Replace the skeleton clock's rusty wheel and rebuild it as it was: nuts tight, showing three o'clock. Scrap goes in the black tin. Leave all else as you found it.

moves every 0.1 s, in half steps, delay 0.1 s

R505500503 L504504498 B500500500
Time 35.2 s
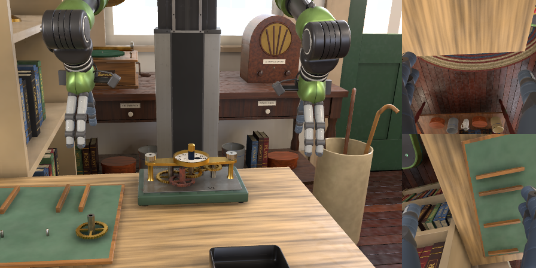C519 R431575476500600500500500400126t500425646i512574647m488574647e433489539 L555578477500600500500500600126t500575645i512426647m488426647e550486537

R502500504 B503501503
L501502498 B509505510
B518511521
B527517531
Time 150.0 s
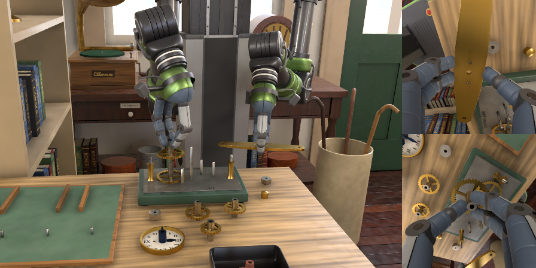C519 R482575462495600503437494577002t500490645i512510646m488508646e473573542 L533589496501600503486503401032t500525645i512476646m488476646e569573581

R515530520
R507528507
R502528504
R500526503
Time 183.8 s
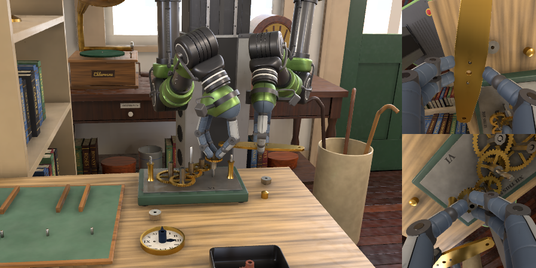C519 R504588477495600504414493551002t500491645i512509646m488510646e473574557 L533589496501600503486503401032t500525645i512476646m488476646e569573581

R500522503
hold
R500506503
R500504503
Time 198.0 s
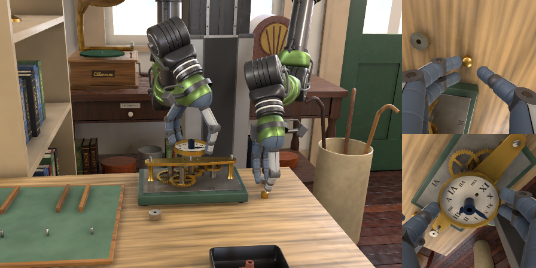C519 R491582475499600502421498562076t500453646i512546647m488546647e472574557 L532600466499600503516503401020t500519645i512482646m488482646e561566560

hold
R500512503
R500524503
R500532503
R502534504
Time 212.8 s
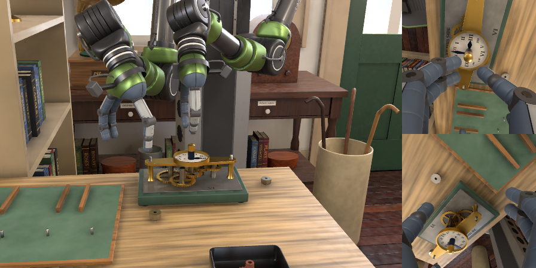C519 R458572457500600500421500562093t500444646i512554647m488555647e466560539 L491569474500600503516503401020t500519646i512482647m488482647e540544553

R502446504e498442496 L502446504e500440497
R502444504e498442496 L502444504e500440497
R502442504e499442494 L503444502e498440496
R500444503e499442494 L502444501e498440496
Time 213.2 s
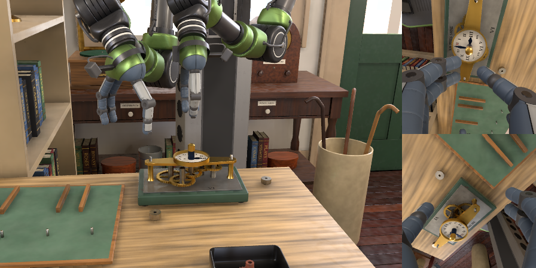C519 R458563457500600500421500562093t500444646i512554647m488555647e466551539 L490560474500600503516503401020t500519646i512482647m488482647e540535553

R500444503e499442494 L502446501e498440496
R502444501e499442494 L500444503e498440496
R502444501e499442494 L500444503e500440497
R500444503e498442496 L502444504e500440497
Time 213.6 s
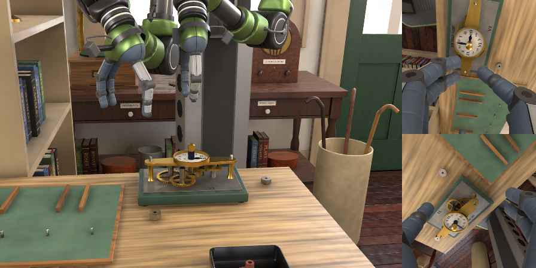C519 R458554457500600500421500562093t500444646i512554647m488555647e466542539 L491551474500600503516503401020t500519646i512482647m488482647e540526553

R502446504e498442496 L502444504e500440497
R502450504e498442499 L502450504e500442497
R502460504e500446503 L500460503e500444500
R500472503e500460500 L500474503e500460500
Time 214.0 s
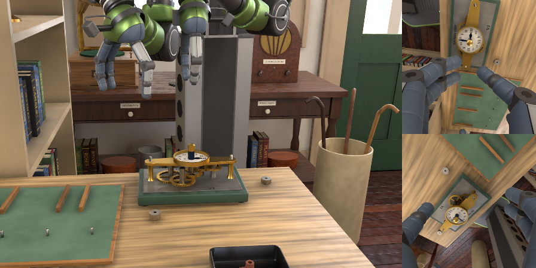C519 R458545457500600500421500562093t500444646i512554647m488555647e466533539 L491542474500600503516503401020t500519646i512482647m488482647e540517553

R500486503
hold
hold
hold
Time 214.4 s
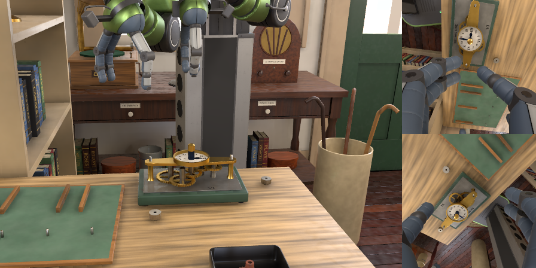C519 R458542457500600500421500562093t500444646i512554647m488555647e467529540 L490539474500600503516503401020t500519646i512482647m488482647e540512553

R507494497500492500500t500508500i500492500m500492500 L514492505500490500500t500504500i500496500m500496500
R513492492500482500500t500512500i500489500m500488500 L527490510500482500500
R523510485500470500500t500512500i500489500m500488500 L548504515500468500500
R530534479500458500500t500512500i500488500m500488500 L562524517498458499500
R536554474500452500500t500512500i500488500m500488500 L570542518498452499500
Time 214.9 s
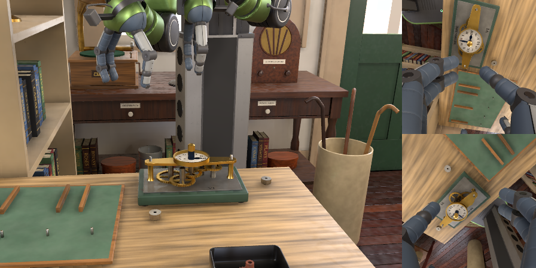C519 R459541455500600500417500556073t500455646i512545647m488545647e466528538 L494538475499600503524503403027t500523646i512478647m488479647e541513554

R535562471500448500500t500512500i500488500m500488500 L574550521498450499500
R535566471500448500500t500512500i500488500m500488500 L574552521498448499500
R534568473500448500500t500512500i500488500m500488500 L575554522498448499500
R534574473498448499500t500504499i500497499m500497499 L576554520498448499500
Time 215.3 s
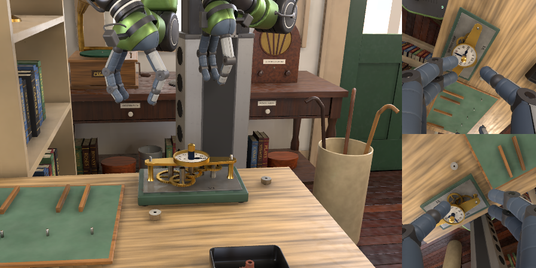C519 R465551451500600500405500531045t500469646i512531647m488531647e467527534 L505545478499600502549502413028t500523646i512478647m488478647e547517558

R534582473498448499500t500503500i500497500m500497500 L576554520498448499500
R533596474500450500500t500502500i500498500m500498500 L576554520498448499500
R532608476500454500500t500506499i500495499m500495499 L574556521500448497500
R526620481500462500500t500501500i500499500m500499500 L574564521500450497500
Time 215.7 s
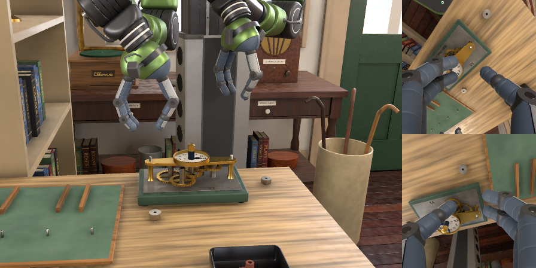C519 R470563446500600500400500503033t500475645i512525647m488525647e467526530 L517554481499600501572502430028t500523646i512478647m488478647e552521561

R519626487498472499500t500504499i500497499m500497499 L572574520500450497500
R511626491497482500500t500499501i500499501m500499501 L570588518498452499500
R507624497 L565602519498454499500
R503612502 L554614517498462499500
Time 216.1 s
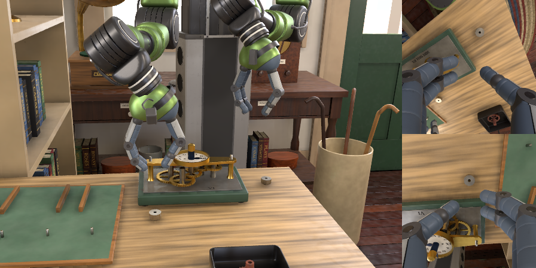C519 R473583443500600500401500485026t500479645i512522646m488522646e468525526 L528565483500600500588501453028t500523646i512478647m488478647e557523565

R500594503t500499500 L544622514500470500500
R500562503 L529624508500482500500
L518622506500490500500
L508610503
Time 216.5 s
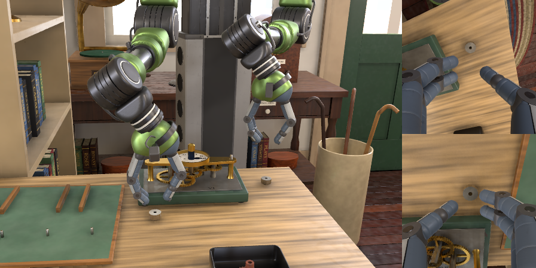C519 R474599443500600500401500483028t500477646i512522647m488522647e468524523 L535583485500600500595500470028t500523646i512478647m488478647e560524567

L504592505
L502560504
hold
L500512503
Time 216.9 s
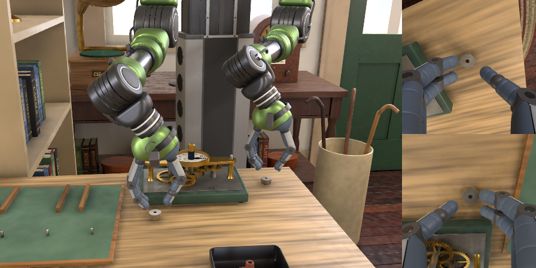C519 R474600442500600500401500483028t500477646i512522647m488522647e468524523 L536599485500600500596500471028t500523646i512478647m488478647e559524565

hold
hold
hold
R502516501 L500516500
R503532500 L500532500
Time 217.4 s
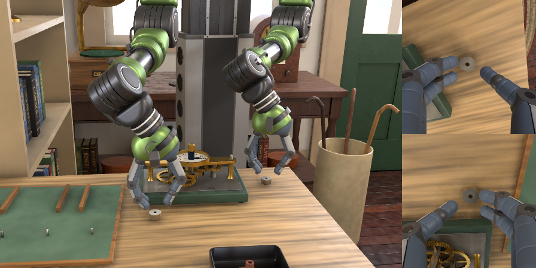C519 R474600443500600500401500483028t500477646i512522647m488522647e468524523 L536600486500600500596500471028t500523646i512478647m488478647e559524565

R503540500 L500540500500498500500
R501538498500500500500 L502538501
R502526501 L502524501
hold
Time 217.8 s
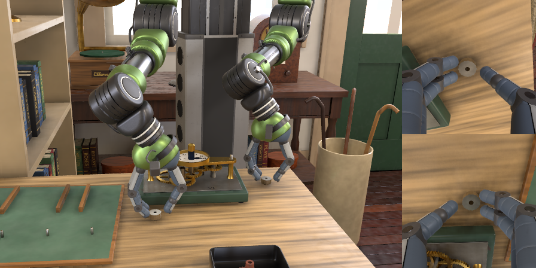C519 R474605442500600500401500483028t500477646i512522647m488522647e467523521 L536605485500600500596500472028t500523646i512478647m488478647e558523563

hold
R500500503500500500500t500505500i500495500m500495500 L500502503t500495500i500504500m500505500
Ri500494500m500494500 Lt500494500i500505500
Rt500505500i500494500m500494500 Lt500494500i500505500m500505500
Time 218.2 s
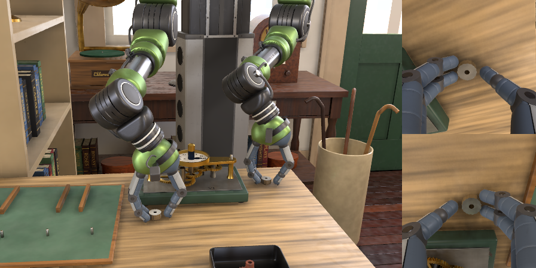C519 R474607442500600500401500483026t500478646i512521647m488521647e467522520 L536606485500600500596500472026t500522646i512479647m488479647e558522562

Rt500505500i500493500m500494500 Lt500494500i500505500m500505500
R502500501t500501499i500499499m500497499 Lt500499500i500505500m500501500
Rt500504498i500496498m500497498 Lt500496498i500502499m500503499
Rt500508497i500494497m500495498 Lt500493497i500504498m500505498
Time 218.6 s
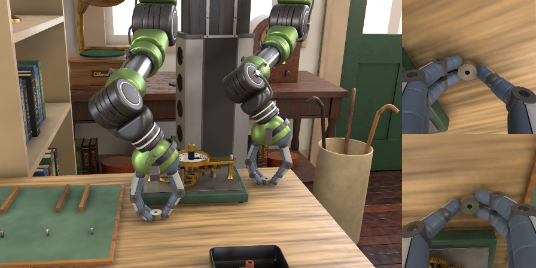C519 R474607442500600500401500483018t500481646i512517648m488516647e467522520 L536606485500600500596500472018t500518646i512483647m488482647e558522562

Rt500510496i500492497m500494497 Lt500491496i500505497m500506497
Rt500509497 Lt500492497
R502492501m500493498 L500494503i500506498m500507498
R502484501 L500484503
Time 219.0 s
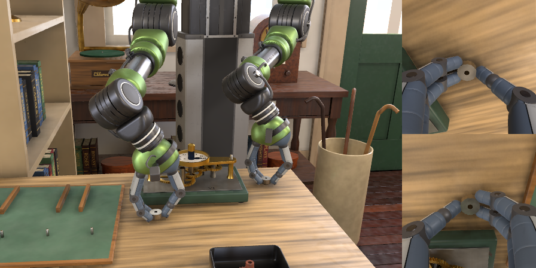C519 R474607442500600500401500483016t500483645i512516647m488515646e467522520 L536607485500600500596500472016t500516645i512483646m488483646e558522562

R502472501 L502472501
R500468503 L503468502
R500472503 L503474502t500492497i500507498
Lm500508497
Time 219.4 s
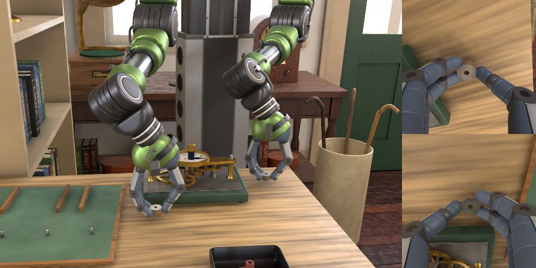C519 R474603442500600500401500483016t500483645i512516647m488515647e467523521 L536603485500600500596500472016t500516645i512483646m488483647e558523563

L500494503
hold
hold
hold
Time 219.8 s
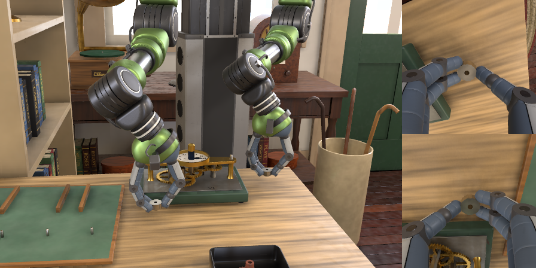C519 R474601442500600500401500483016t500483645i512516647m488515647e467523522 L536601485500600500596500472016t500516645i512483646m488483647e559523564

hold
R501480506500516500500 L500476503
R500460510500530500500 L500448503
R498440523500542500500 L499412502
R494430543500544500500 L494392501
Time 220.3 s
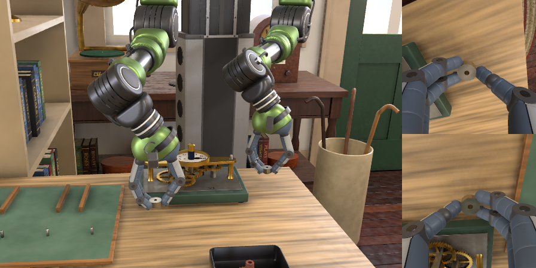C519 R474599442500600500401500490016t500483645i512516647m488515647e468524524 L536598485500600500596500472016t500516645i512483646m488483647e559524565

R488428575499534502500 L471388492499496502500
R484430604 L444398482500492503500
R479436625 L411428470501488506500
R478444630499500502500 L394462466504484505500
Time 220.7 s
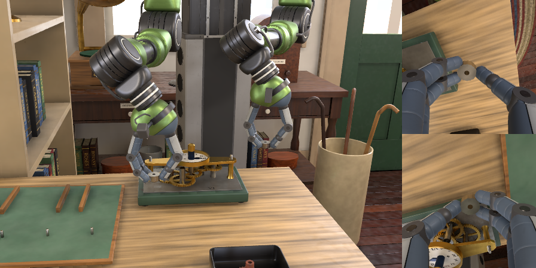C519 R472588451499600500400499510016t500483645i512516647m488515647e469528539 L533581484499600500596501473016t500516645i512483646m488483647e558523564

R481458612499492502500 L400496468504486505500
R487472587500482500500 L420516475502488504500
R493492554502470501500 L452528485
R499506529502460501500 L477528494
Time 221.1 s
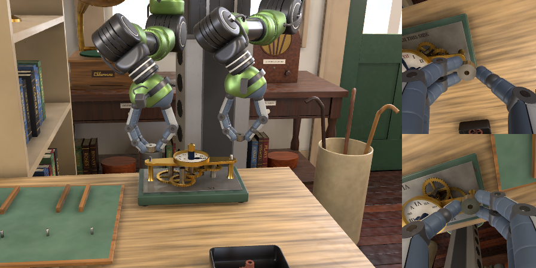C519 R469580469499600499400499507016t500483645i512516647m488515647e472531555 L517578479497600501598503481016t500516645i512483646m488483647e549516554

R501518513502460501500 L494528498
R502522504500466500500 L499526502
R500526503500478500500 L500524503
R500526503 L500524503
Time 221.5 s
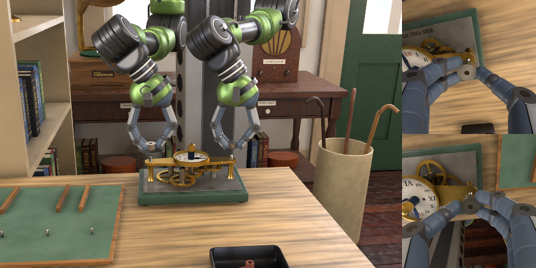C519 R468582473499600499401499487016t500483645i512516647m488515647e471531555 L514582477496600501598504482016t500516645i512483646m488483647e546514551

R500526503 L500522503
R500524503 L500522503
L502516501
hold
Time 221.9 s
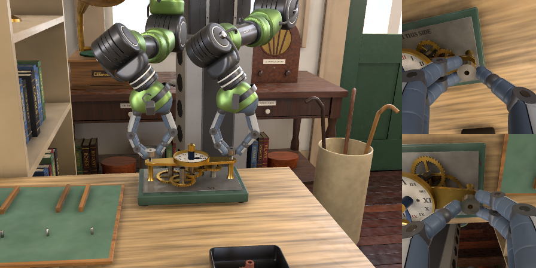C519 R468586473499600499402499482016t500483645i512516647m488515647e471531554 L514586477496600501598504482016t500516645i512483646m488483647e546513551

hold
hold
hold
hold
hold
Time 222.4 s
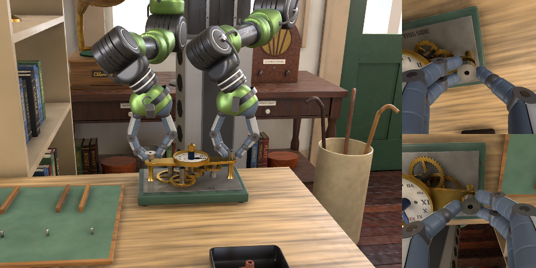C519 R468587473499600499402499482016t500483645i512516647m488515647e471531554 L514587477496600501598504482016t500516645i512483646m488483646e546513551

R502502501
hold
hold
hold
R504502501501546498500 L499502502498546496500
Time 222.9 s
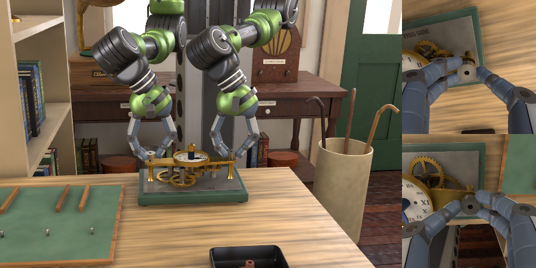C519 R468587473499600499402499482016t500483645i512516647m488515647e471531554 L514587477496600501598504482016t500516645i512483646m488483646e546513551

R506504499501594498500 L499504502495594494500
R506504499501634498500 L499504502495632494500
R504502498500650497500 L499502502495648497500
R503502500498654499500 L498502499497654498500
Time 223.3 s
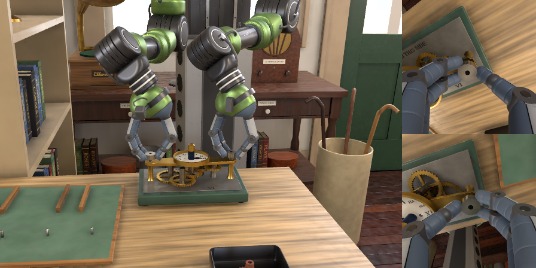C519 R468587472499600501402498519016t500483645i512517647m488516647e473531560 L514587477498600501585502448016t500517645i512484646m488484646e548517556

R501502498497654498500 L498502499496654499500
R500502500496648499500 L497502500497648500500
R500500500496640499500 L499500502496640502500
R501500498494610501500 L498500499496608502500
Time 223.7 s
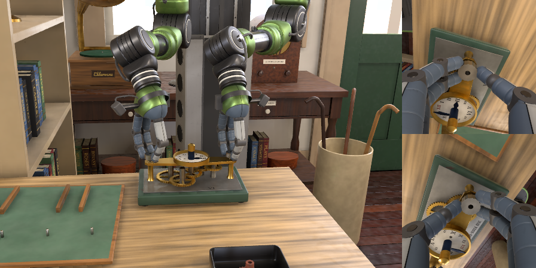C519 R468587472500600502448498585016t500483645i512517647m488516647e475530571 L513587477500600502519502402016t500517645i512484646m488484646e557523566

R501500498494568501500 L500500500494568501500
L500500500
R503500500497512500500
hold
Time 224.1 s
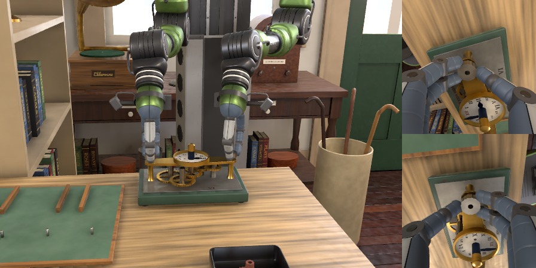C519 R468587472500600500492500600016t500483645i512517647m488515647e474529575 L513587477500600500472500404016t500517645i512484646m488484646e561525569

hold
hold
R502500501500494500500t500505499i500494498m500495498 L500500500502494501500t500494499i500505499m500505499
R502500501500482500500t500501500i500498500m500498500 L502500501502482501500t500498500i500501500m500501500
